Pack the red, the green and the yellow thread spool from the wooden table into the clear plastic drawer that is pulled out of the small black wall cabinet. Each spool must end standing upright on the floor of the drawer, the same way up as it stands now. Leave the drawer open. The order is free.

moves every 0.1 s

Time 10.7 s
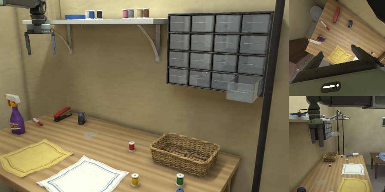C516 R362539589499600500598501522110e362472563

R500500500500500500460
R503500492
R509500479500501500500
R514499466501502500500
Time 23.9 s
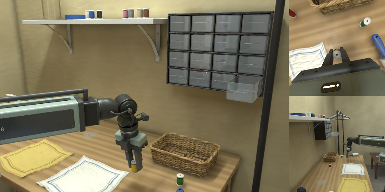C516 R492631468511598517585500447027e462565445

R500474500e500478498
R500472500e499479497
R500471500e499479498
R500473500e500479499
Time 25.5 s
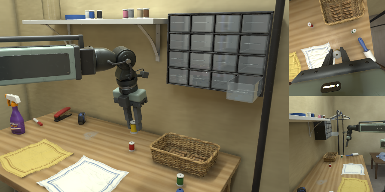C516 R492590468512598519585500447027e462525444

R500472500e500479499
R500472500e500479499
R500472500e500479499
R500472500e500479499
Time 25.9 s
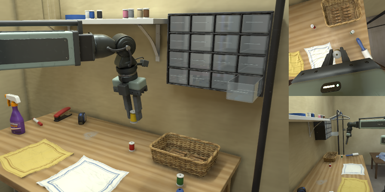C516 R492580468512598519585500447027e462515444

R500473500e501479499
R500473500e501479500
R500472500e500479499
R500473500e500479499
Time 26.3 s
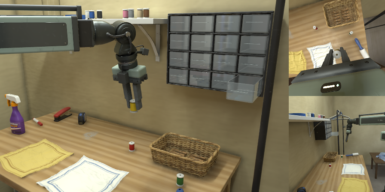C516 R492570468512598518585500447027e462505444

R500473500e500479500
R500473500e500479500
R500473500e500479499
R500473500e500479499
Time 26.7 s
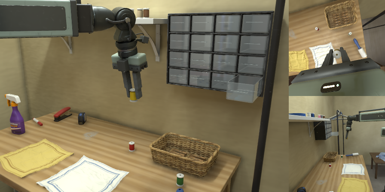C516 R492560468512598518585500447027e462495444

R500472501e500479499
R500473501e500479499
R500474500e501479500
R500476500e501479500
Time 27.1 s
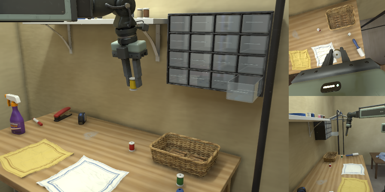C516 R492550468512598518585500447027e462485444

R500479500e502479501
R500484500e501484501
R500490500e501490500
R500494500e500494500
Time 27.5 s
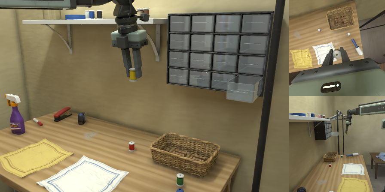C516 R492543468511598517585500447027e462478445

hold
hold
R513500500
R528500500
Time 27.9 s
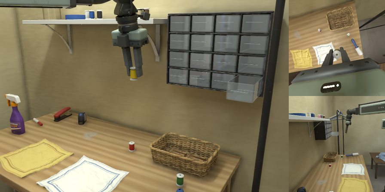C516 R494543468511598517585500447027e464477445

R540500499
R545500498
R548499497
R548499497
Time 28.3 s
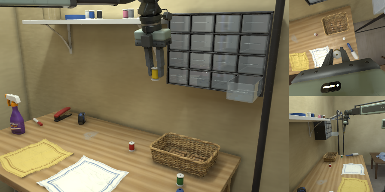C516 R514543467510598518585500447027e483477446

R548499498
R548500499
R548500500
R548500500
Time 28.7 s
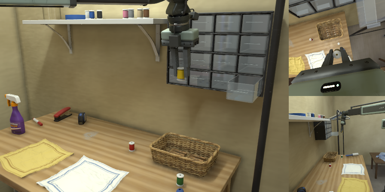C516 R535543467510598517585500447027e504477447

R548499501
R548499501
R548499500500500500500
R548499499
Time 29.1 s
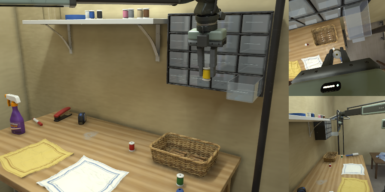C516 R557543468510598517585501447027e526477448

R548500498
R547500498
R541500497
R532499497
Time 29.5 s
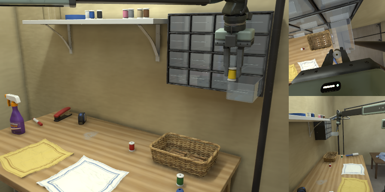C516 R577543467510598517585501447027e546477448

R521499499
R512499499
R505500499
hold
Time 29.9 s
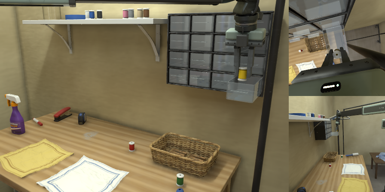C516 R584543467510598517585500447027e553477448

R500500500
hold
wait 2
R499500499
R499500498
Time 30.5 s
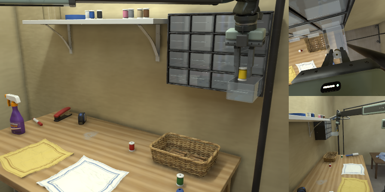C516 R584542466511598517585500447027e552477448

R499500499
hold
hold
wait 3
R500505500e500505499
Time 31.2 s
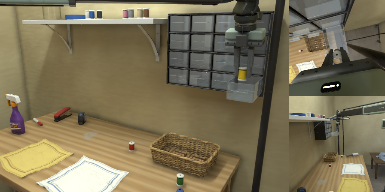C516 R583543466511598517585500447027e552477448

R500513500e500514499
R500521500e501519500
R500525500e501522501
R500527500e501522501
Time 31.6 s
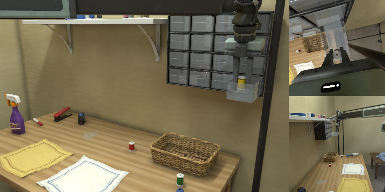C516 R583552466510598517585500447027e552485448

R500525500e501521500
R500520500e499521498
R500512500e499512498
hold
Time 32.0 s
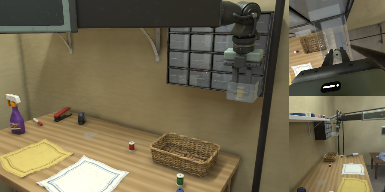C516 R583559466511598518585500447027e552493447

hold
hold
hold
R499499500500500500510
R500500500500500500508
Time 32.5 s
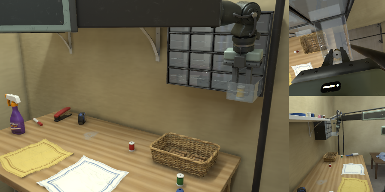C516 R583558466510598517585500447027e552493447

R500500500
hold
hold
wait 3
R500498500
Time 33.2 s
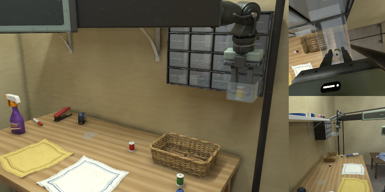C516 R583558466511598517585500447035e552493447

R500493500e500493499
R500485500e500485499
R500478500e499480499
R500474500e499478498
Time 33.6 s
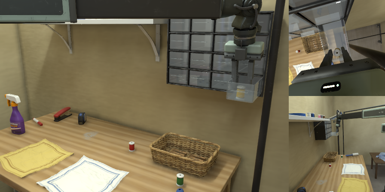C516 R583551466511598518585500447035e552487447

R500475500e499478499
R500479500e500479501
R500488501e501488501
hold
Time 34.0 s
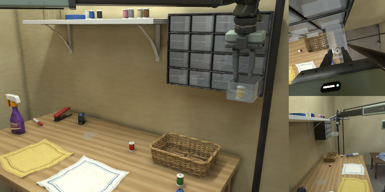C516 R583544466510598517585500447035e552479447

R500501500
hold
hold
R498499500
R487499502501500499500
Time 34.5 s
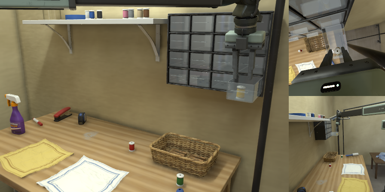C516 R583544466511598517585500447035e552479447

R473499504502500499535
R461498505503500498500
R455497505503500498500
R452497505503499498500
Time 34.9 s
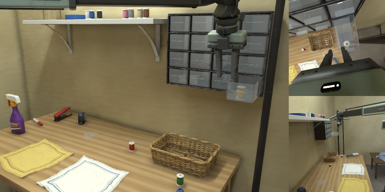C516 R568544468513597521585500447035e534479446

R452497505504499498500
R453498504504500498500
R455498503503500498500
R460498502503500499500
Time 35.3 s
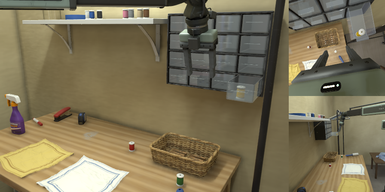C516 R547543469517595527585499447070e511479443

R467498501
R478498501502500500500
R488499501
R495500500
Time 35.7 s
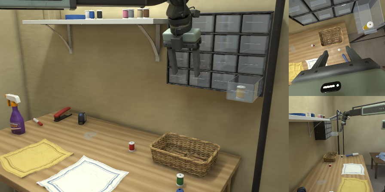C516 R536542469518594529585500447070e500479441

R499500500500500500500
R500500500
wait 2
R500502500
R500505500e500505500
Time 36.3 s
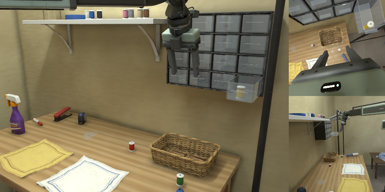C516 R536542469518594529585500447070e500479441

R500509500e500509500
R500512500e500512500
R500515500e500515500
R500518500e500518500
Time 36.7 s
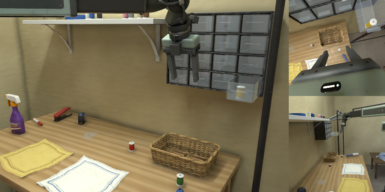C516 R536547469518594529585500447070e500484441

R500522500e501520501
R500525500e502521502
R500528500e502522503
R500527500e502521502
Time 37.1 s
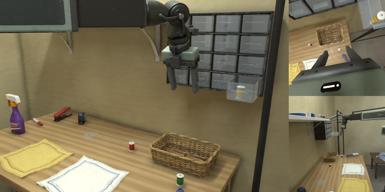C516 R536557469517594528585500447070e500494442

R500526500e501521501
R500526500e500521501
R500526500e500521501
R500527500e501521501
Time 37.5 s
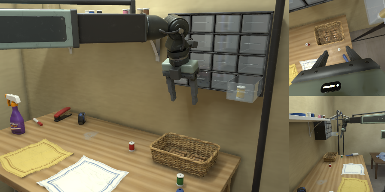C516 R536567469517594528585500447070e500504442

R500527500e501521501
R500527500e501521501
R500527500e500521500
R500527500e500521500
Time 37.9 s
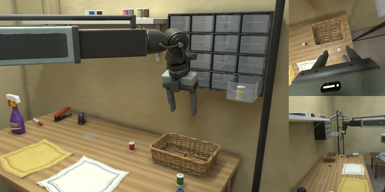C516 R536577469517595528585500447070e500514442

R500527500e500521501
R500527500e501521501
R500526500e500521500
R500526500e500521500
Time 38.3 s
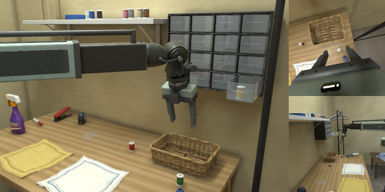C516 R536587469517594528585500447070e500524442

R500526500e500521500
R500526500e501521501
R500526500e501521501
R500526500e501521501
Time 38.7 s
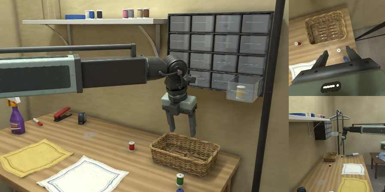C516 R536597469517594528585500447070e500534442

R500526500e501521500
R500527500e501521501
R500526500e500521501
R500526500e500521501
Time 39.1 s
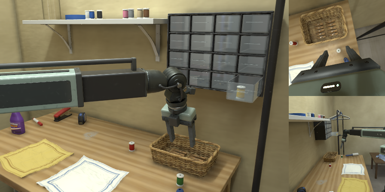C516 R536607469517594528585500447070e500544442

R500526500e500521500
R500527500e501521501
R500527500e501521501
R500526500e500521500
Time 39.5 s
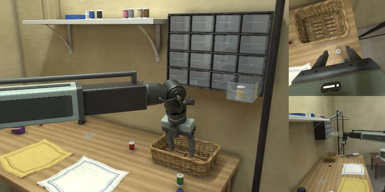C516 R536617469517594528585500447070e500554442

R500527500e500521500
R500526500e500521500
R500524500e499521499
R500520500e498521497
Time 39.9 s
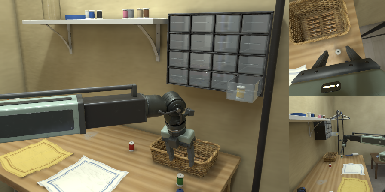C516 R536627469517594528585500447070e500564442

R500515500e498516498
R500510500e499510500
R500505500e500505500
hold
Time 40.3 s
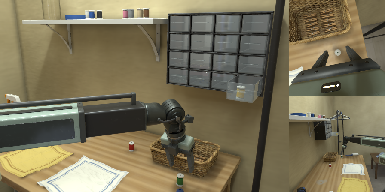C516 R536632469518594529585500447070e500569441

hold
R499501500
R500505500e500505500
R500513500e500513500
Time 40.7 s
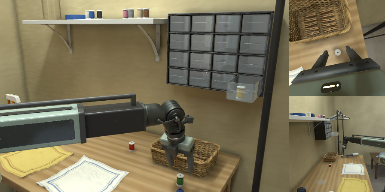C516 R536633469518594529585500447070e500570441

R500521500e500519501
R500524500e501522502
R500524501e501522501
R500520500e499521500
